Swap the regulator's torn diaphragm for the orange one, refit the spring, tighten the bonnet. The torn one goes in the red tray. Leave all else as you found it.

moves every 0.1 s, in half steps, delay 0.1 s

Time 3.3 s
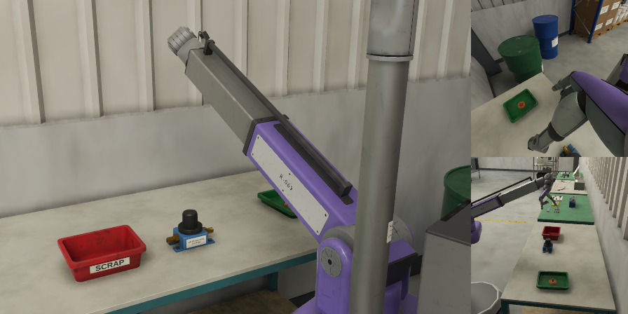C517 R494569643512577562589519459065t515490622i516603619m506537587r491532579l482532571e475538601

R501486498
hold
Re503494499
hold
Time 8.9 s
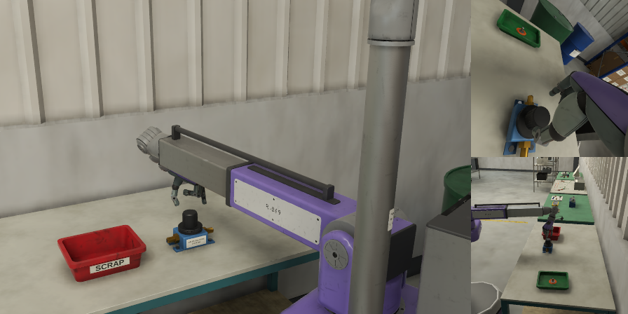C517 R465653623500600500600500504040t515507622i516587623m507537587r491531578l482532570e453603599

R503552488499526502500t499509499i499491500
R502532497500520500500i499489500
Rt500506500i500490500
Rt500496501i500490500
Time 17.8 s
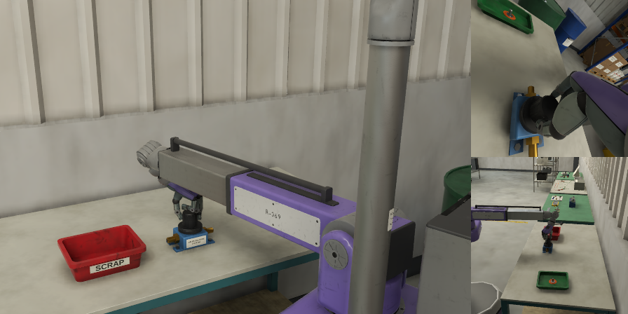C517 R465660622500600500600500498023t515516622i515574623m506536587r491531579l482532570e453609599

R500498500500418500500t503530491i504472492m500498496l501499496
R502498501500398500500t502531490i504468491m500498496r500499496l502499496
R500498500500390500500t503535488i505463488m500498496r500499496l501499496
R500498500502388501500m500498496r500499496l501499496
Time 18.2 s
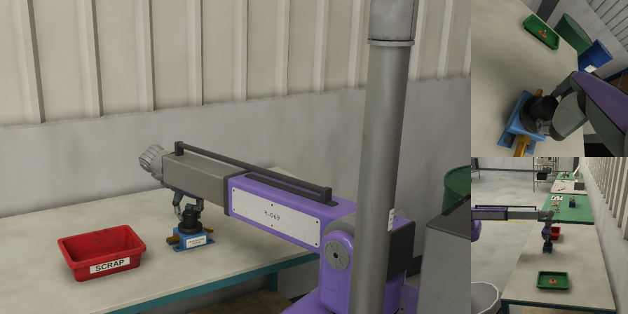C517 R465660622500600499586501551018t516519622i515572623m506535582r492530575l483531566e461608585

R500498500502388501500t503535487m500499496r500499496l501499496
R501498498502388501500i506464488m501499496r500499496l501500496
R499498497502388501500i506465489m501499496r500499496l501500497
R499498497502388501500t503533488i506465489m500499496r500499496l500500497
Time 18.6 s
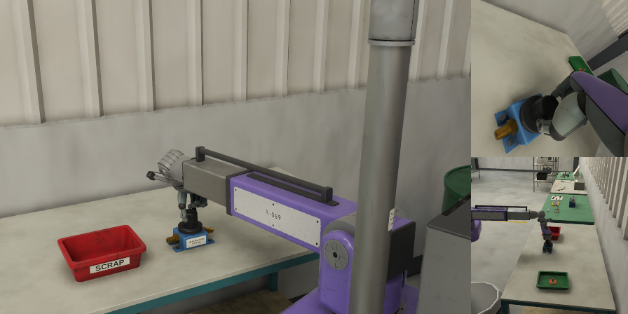C517 R464660623500600499528501596017t516520622i514572623m507533578r492529570l484530560e478608575

R499498497501388503500t502532489i506466490m500499496r500499496l500500498
R499498497501390503500t502531489i506467490m500499496r500500496
R501498496501390503500t502530490m500500496r500500496l500501499
R501498496501390503500i504468491
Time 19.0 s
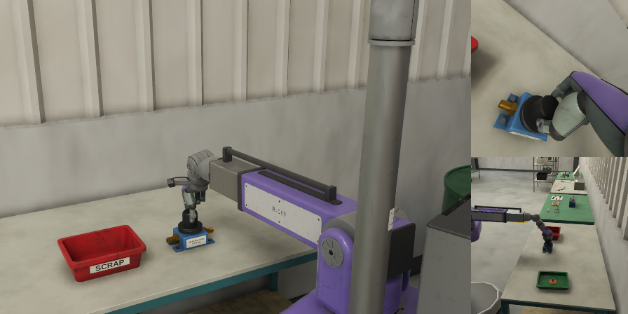C517 R464660623501600499455501589016t513521621i522572624m507532573r492528566l483530558e495608580

R499498494499388502500t510531489i495465488m500501498r500500497
R499498494499388502500t514532488i493463486
R501498496498386503500t514532488i498464487
R502498497496388502500t510532488i505466490
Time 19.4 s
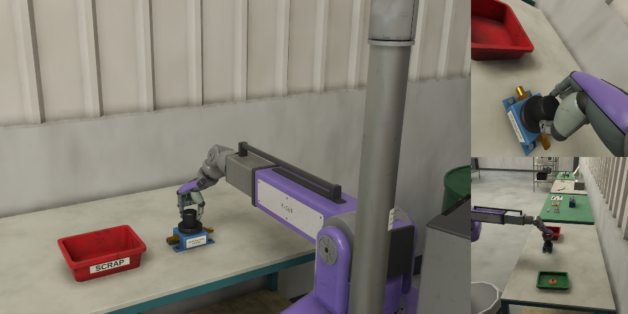C517 R464660622502600501406501535017t514520622i515572623m507533570r492528564l483531556e502608595

R502498494496388502500t506531489i505468491
R502498494497388501500t503529490i505469491
R502498494497386501500i505469492
R502498494496386499500t503528491i505470492
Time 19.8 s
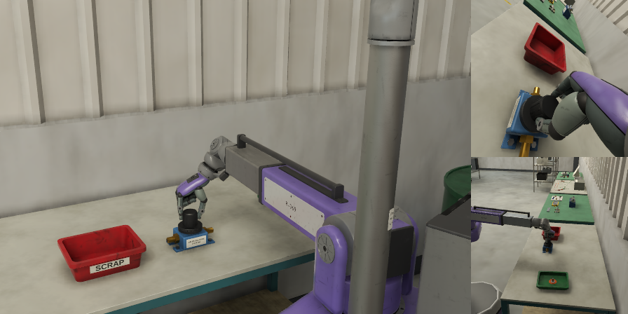C517 R464660622501600502408501461017t517521622i514573623m507533570r492528564l483531556e496608615

R503498495496390499500
R503498495496404499500
R503498495497426501500i505469491
R505498496497456501500t504530490i505468491
